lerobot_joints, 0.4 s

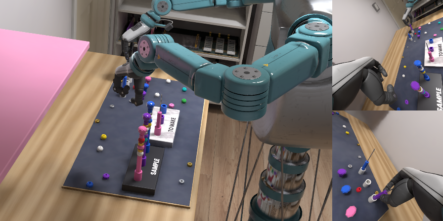R joints 59 53 -64 73 84 -43 -19, 576 -339 102, 0 3 -100, 87 50 2, 2, tips 15 33 124, 16 56 126, 7 44 65. L joints 87 63 -87 111 79 -51 11, 492 226 236, 0 0 -100, -76 64 0, 16, tips 17 -25 106, 17 -69 107, 6 -44 74. Torso joints 348. Base. Camera 305 1497 939, 6 -87 -49, -99 -12 10
{"right_j1.pos": 58.6, "right_j2.pos": 52.8, "right_j3.pos": -64.5, "right_j4.pos": 73.3, "right_j5.pos": 83.8, "right_j6.pos": -42.7, "right_j7.pos": -18.5, "right_grip.pos": 2, "right_thumb_x.pos": 15.1, "right_thumb_y.pos": 33.4, "right_thumb_z.pos": 124.1, "right_index_x.pos": 16.5, "right_index_y.pos": 55.9, "right_index_z.pos": 125.7, "right_middle_x.pos": 6.6, "right_middle_y.pos": 44.1, "right_middle_z.pos": 65.4, "left_j1.pos": 87.3, "left_j2.pos": 62.5, "left_j3.pos": -86.7, "left_j4.pos": 111.2, "left_j5.pos": 78.6, "left_j6.pos": -51.2, "left_j7.pos": 11.0, "left_grip.pos": 16, "left_thumb_x.pos": 16.8, "left_thumb_y.pos": -25.3, "left_thumb_z.pos": 106.3, "left_index_x.pos": 17.2, "left_index_y.pos": -68.6, "left_index_z.pos": 107.4, "left_middle_x.pos": 6.0, "left_middle_y.pos": -43.5, "left_middle_z.pos": 74.2, "t1.pos": 347.8, "forward.pos": 0.0, "left.pos": 0.0, "turn_left.pos": 0.0}

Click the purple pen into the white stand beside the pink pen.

{"right_j1.pos": 62.9, "right_j2.pos": 57.3, "right_j3.pos": -67.5, "right_j4.pos": 90.5, "right_j5.pos": 73.4, "right_j6.pos": -46.9, "right_j7.pos": 1.0, "right_grip.pos": 0, "right_thumb_x.pos": 15.5, "right_thumb_y.pos": 40.0, "right_thumb_z.pos": 122.3, "right_index_x.pos": 17.4, "right_index_y.pos": 49.8, "right_index_z.pos": 123.4, "right_middle_x.pos": 6.6, "right_middle_y.pos": 44.0, "right_middle_z.pos": 65.1, "left_j1.pos": 87.4, "left_j2.pos": 62.6, "left_j3.pos": -86.7, "left_j4.pos": 111.2, "left_j5.pos": 78.7, "left_j6.pos": -51.3, "left_j7.pos": 11.0, "left_grip.pos": 17, "left_thumb_x.pos": 17.0, "left_thumb_y.pos": -24.9, "left_thumb_z.pos": 107.0, "left_index_x.pos": 17.0, "left_index_y.pos": -68.0, "left_index_z.pos": 107.9, "left_middle_x.pos": 6.0, "left_middle_y.pos": -43.7, "left_middle_z.pos": 73.9, "t1.pos": 347.0, "forward.pos": -0.1, "left.pos": 0.1, "turn_left.pos": 0.0}
